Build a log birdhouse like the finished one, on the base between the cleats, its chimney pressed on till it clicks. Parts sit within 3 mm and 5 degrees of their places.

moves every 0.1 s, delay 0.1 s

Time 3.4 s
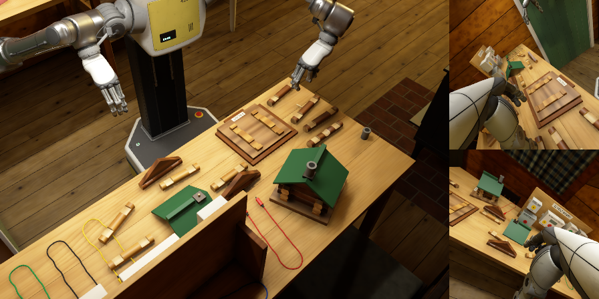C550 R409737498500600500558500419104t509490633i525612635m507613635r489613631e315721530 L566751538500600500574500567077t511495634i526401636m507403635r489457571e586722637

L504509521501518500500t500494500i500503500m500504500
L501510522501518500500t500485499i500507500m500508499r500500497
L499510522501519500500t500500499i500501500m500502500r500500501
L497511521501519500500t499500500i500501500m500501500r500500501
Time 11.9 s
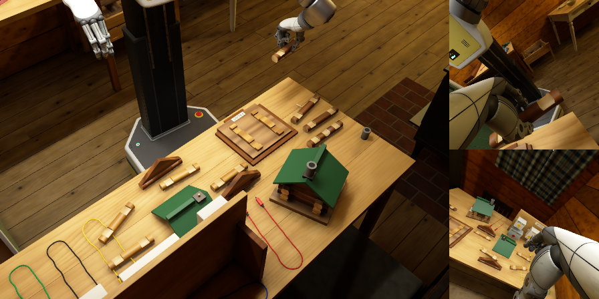C550 R409683498500600500558500419104t509490633i525612635m507613635r489613631e315667530 L554742572501600500575499434020t516467634i525430636m506431635r489453560e585680636

L500498501t502469487
Lt502469487
Lt502469487
Lt502469487
Lt502469487 B505499501
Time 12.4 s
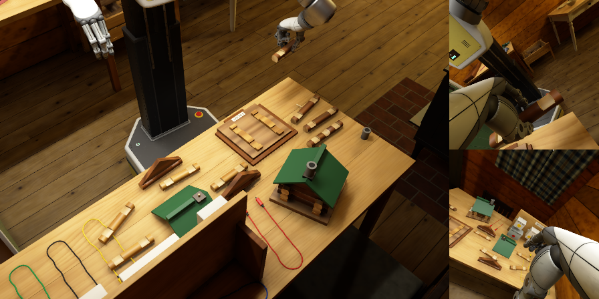C550 R409682498500600500558500419104t509490633i525612635m507613635r489613631e315667530 L554742572501600500575499434020t516467634i525430636m506431635r489453560e585680636

Lt502469487 B514498504
Lt502469487 B524497507
Lt502469487 B532496510
Lt502469487 B540495512
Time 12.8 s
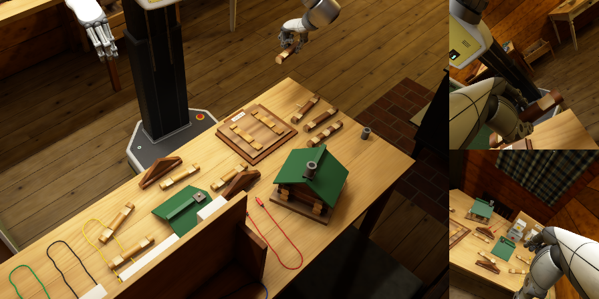C550 R414682492500600500559500420104t509490633i525612635m507613635r489613631e319666523 L558742568501600499576499435020t516467634i525430636m506431635r489453560e587680633

Lt502469487 B546494513
Lt501469487 B550494514
Lt501469487 B552494515
Lt501469487 B552494516
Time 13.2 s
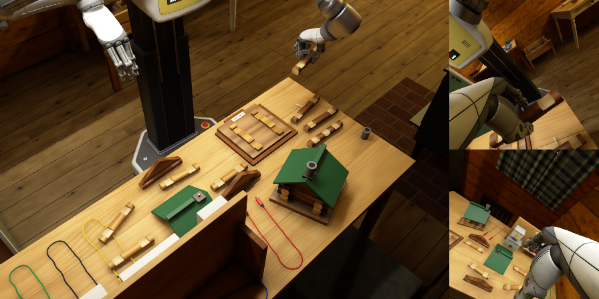C550 R431683472500600500563500422104t509490633i525612635m507613635r489613631e333666502 L571742554501600500578499438020t516467634i525430636m506431635r489453560e597680622

Lt501469488 B550494515
Lt501469488 B546494514
Lt501469487 B541494512
Lt501469488 B534495510
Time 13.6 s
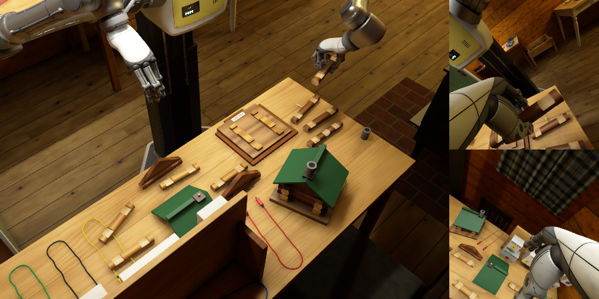C550 R449683453500600501566500425104t509490633i525612635m507613635r489613631e350667478 L585742542501600500581500442020t516467634i525431636m506431635r489453560e608680610

Lt501469488i498517494 B527497508
Lt501469488 B517498505
R499498504 Lt501469487m500515493 B507499502
Lt501469487
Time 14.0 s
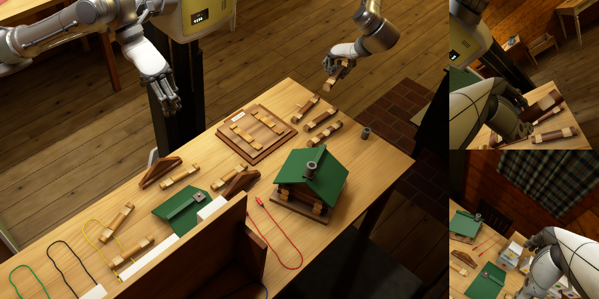C550 R457683444500600501568501426104t509490633i525612635m507613635r489613631e360667465 L592742536501600500582500443020t516467634i526431635m506431635r489453560e615680604

Lt501469487
Lt501468487
Lt501468487i497518494
Lt501468487
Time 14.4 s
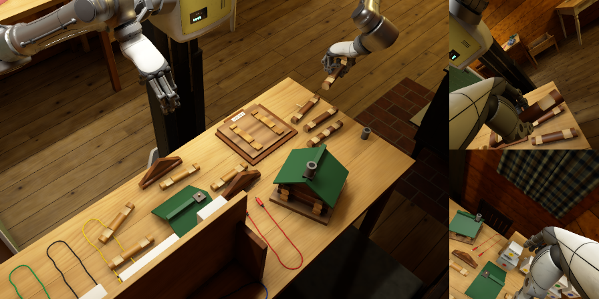C550 R456682445500600500568500426104t509490633i525612635m507613635r489613631e360667465 L591742537501600500582499443020t516467634i526431635m506431635r489453560e615680604

Lt501468487
Lt501468487
Lt500469487
Lt500469487
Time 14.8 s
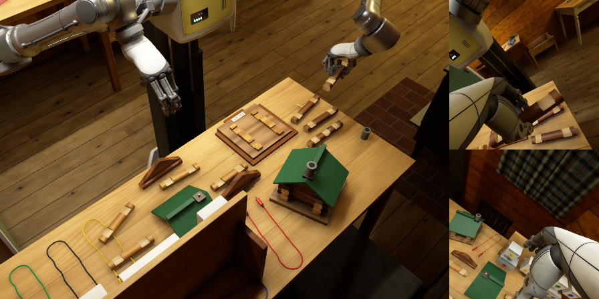C550 R457682445500600500568500426104t509490633i525612635m507613635r489613631e360667465 L592742536501600500582499443020t516467634i525431636m506431635r489453560e615680604

L499500501t500469487
L493502498500501500500t500469487
L485505494t500468487
L474509490500502500500t500468487
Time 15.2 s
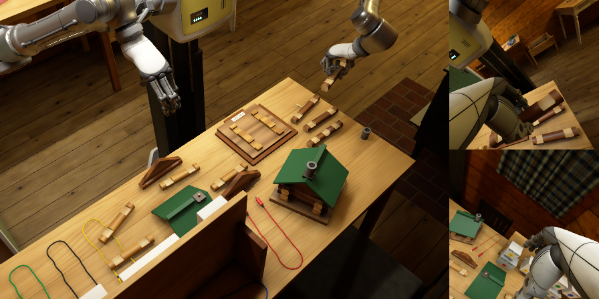C550 R457682445500600500568500426104t509490633i525612635m507613635r489613631e360667465 L590743535501600500582499443020t516467634i525431636m506431635r489453560e615681603

L464512486500504500500t500468487
L457513483500504500500t500469487
L455514481500504500500t500469487
L454514481500504501500t500469487e489516465
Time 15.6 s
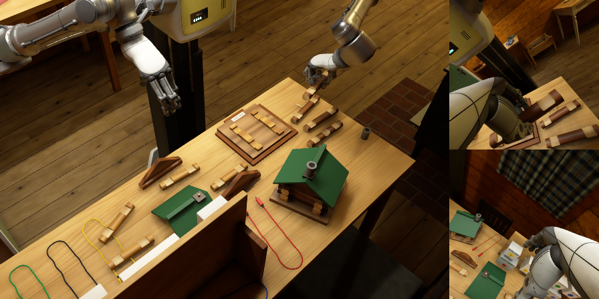C550 R457682445500600500568500426104t509490633i525612635m507613635r489613631e360667465 L573748528501600501579500438020t516467634i525431636m506431635r489453560e613687594

L455515482500504501500t500469487e487515464
L456517483499504501500t500469487
L456519483499504501500t500469487
L458523483499504500500t500468487
